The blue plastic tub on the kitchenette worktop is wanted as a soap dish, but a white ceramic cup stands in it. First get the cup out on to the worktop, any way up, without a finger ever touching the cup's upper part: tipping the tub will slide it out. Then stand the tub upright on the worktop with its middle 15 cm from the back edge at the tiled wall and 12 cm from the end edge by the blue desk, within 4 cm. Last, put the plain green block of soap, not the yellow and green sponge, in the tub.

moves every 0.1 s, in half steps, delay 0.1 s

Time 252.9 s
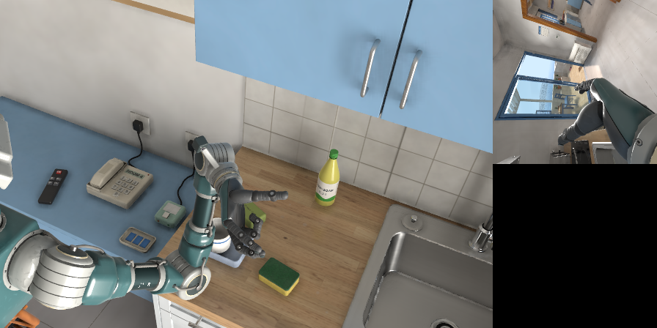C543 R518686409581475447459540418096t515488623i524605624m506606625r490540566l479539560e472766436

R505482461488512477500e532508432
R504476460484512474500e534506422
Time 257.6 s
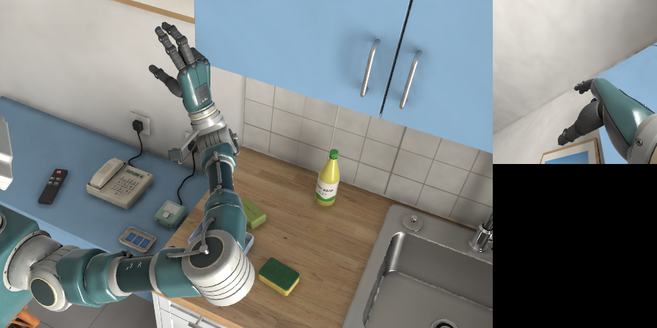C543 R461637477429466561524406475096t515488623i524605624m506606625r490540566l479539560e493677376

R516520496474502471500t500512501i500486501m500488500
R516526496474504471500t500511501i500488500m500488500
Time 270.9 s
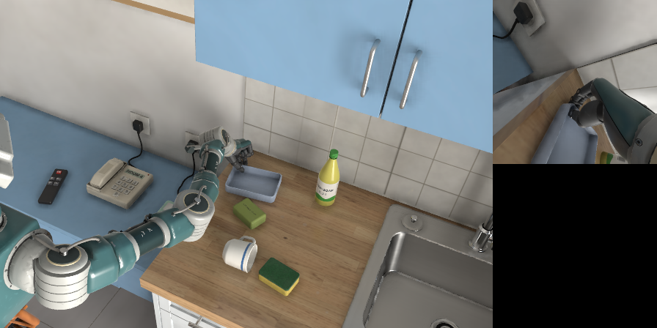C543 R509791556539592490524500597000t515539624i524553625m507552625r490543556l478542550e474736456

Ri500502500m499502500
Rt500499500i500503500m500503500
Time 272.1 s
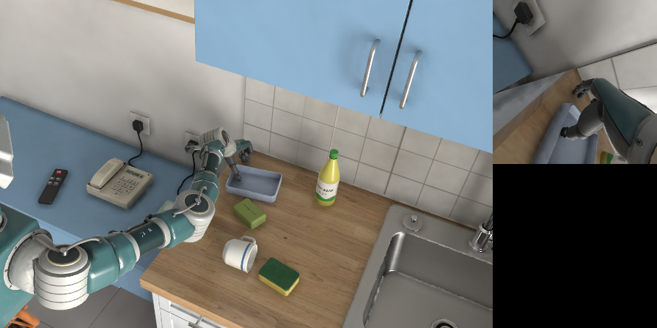C543 R509791556539592490524500597078t515499624i524593625m506592625r490540565l478539558e474736456

Rt500501500
R497494499t500501500
R496484497
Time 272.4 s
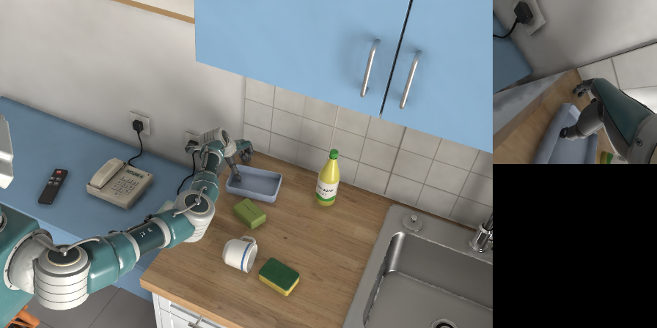C543 R509791556539592490524500597081t515499624i524594625m506594625r490540566l478539559e474736456

R496470497
R498456496
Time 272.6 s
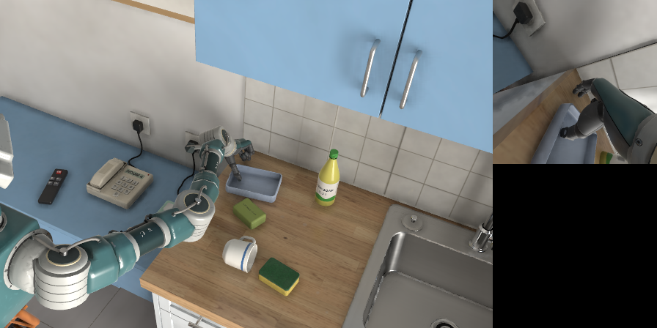C543 R509790556539592490524500597080t515499624i524594625m506594625r490540566l478539559e475736455

R497448490500506500500
R498450474499520498500
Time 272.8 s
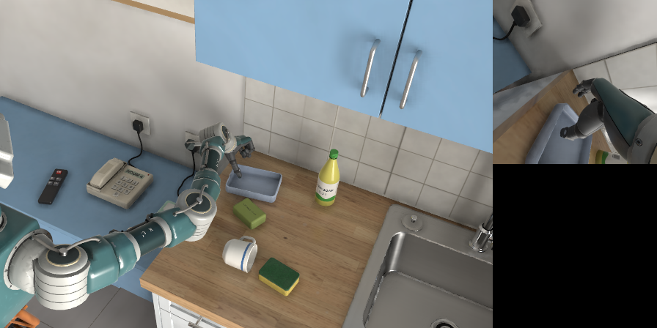C543 R509785556539592491524500597080t515499624i524594625m506594625r490540566l478539559e476734455

R500460457499528498500
R503472444499532498500
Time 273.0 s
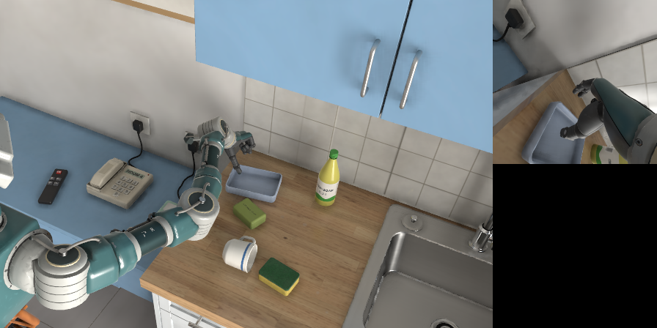C543 R509780554538592488530500595080t515499624i524594625m506594625r490540566l478539559e478732454

R505484432499534498500e530494466
R505492423497534499500
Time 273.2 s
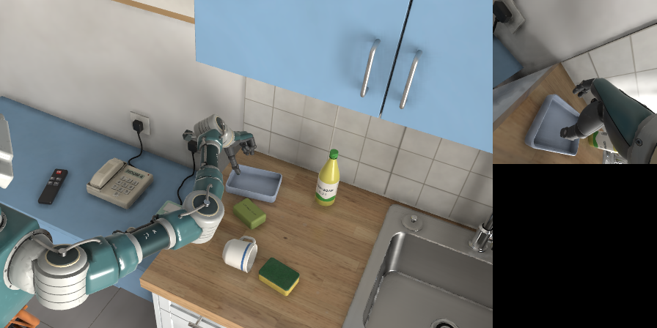C543 R510777548537591484541500591080t515499624i524594625m506594625r490540566l478539559e481732450

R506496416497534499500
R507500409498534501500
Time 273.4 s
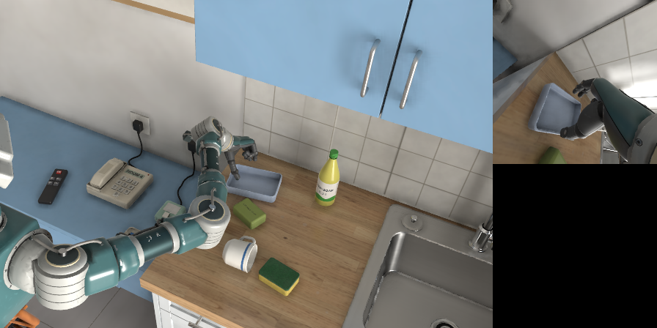C543 R511776540535591479552499585080t515499624i524594625m506594625r490540566l478539559e485731446

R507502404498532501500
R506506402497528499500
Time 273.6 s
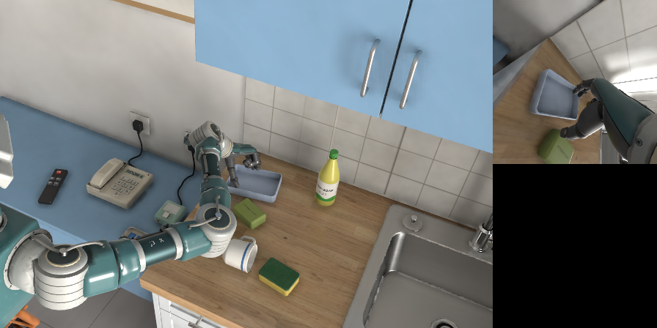C543 R512776530532591475562499578080t515499624i524594625m506594625r490540566l478539559e488732440

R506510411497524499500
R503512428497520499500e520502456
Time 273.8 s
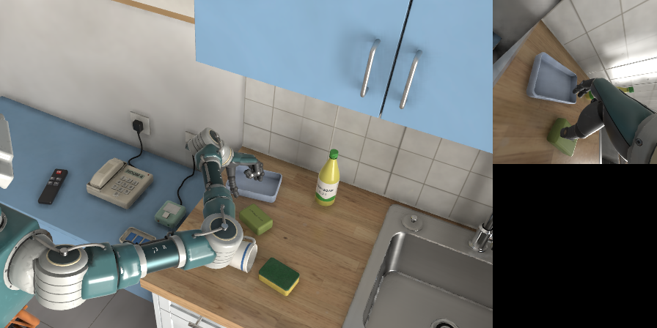C543 R512776519530591471570499571080t515499624i524594625m506594625r490540566l478539559e492733433

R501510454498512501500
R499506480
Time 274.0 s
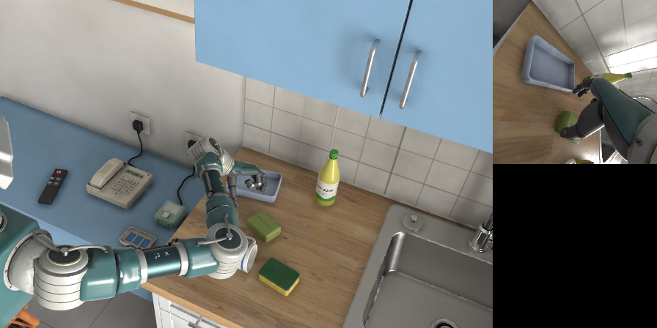C543 R513777511528591469575499566080t515499624i524594625m506594625r490540566l478539559e494734428

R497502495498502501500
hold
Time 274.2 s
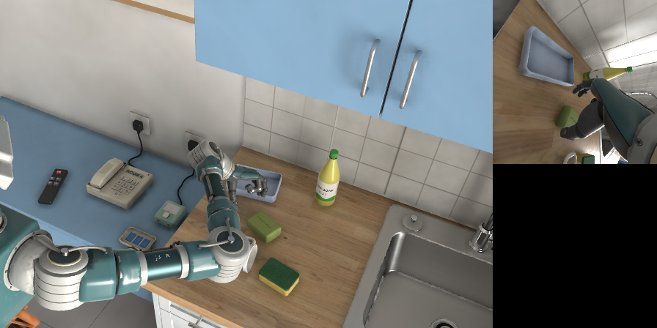C543 R513778509527591468577500564080t515499624i524594625m506594625r490540566l478539559e495734426

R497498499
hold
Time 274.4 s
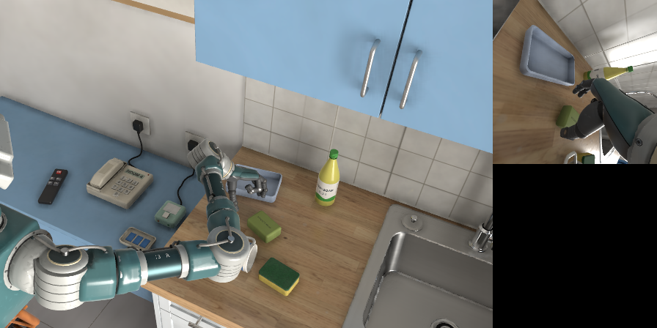C543 R513778509527591468577500564080t515499624i524594625m506594625r490540566l478539559e495734427

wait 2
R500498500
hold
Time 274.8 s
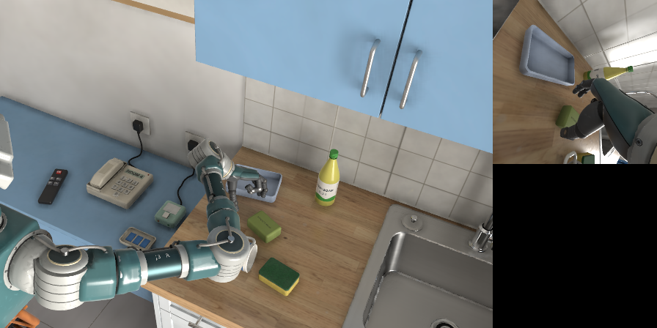C543 R513778509527591467577500564080t515499624i524594625m506594625r490540566l478539559e495734427

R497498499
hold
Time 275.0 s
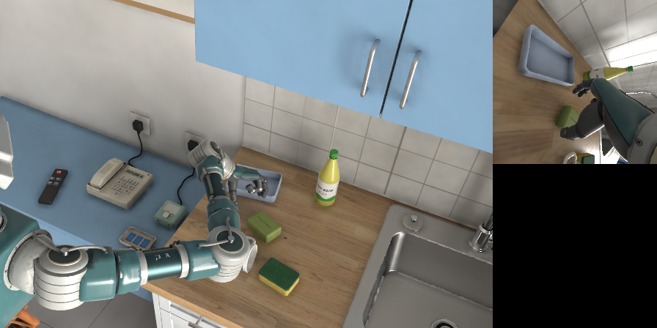C543 R513778509527591467577500564080t515499624i524594625m506594625r490540566l478539559e495734427

R498500496
R510500484
R520500469
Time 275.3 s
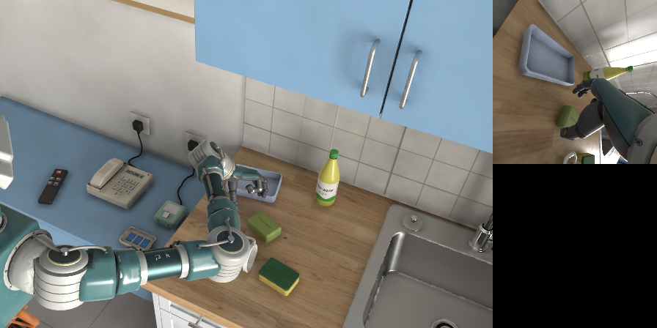C543 R514778508527591467577500564080t515499624i524594625m506594625r490540566l478539559e495734427

R527500461
R529502460499502498500
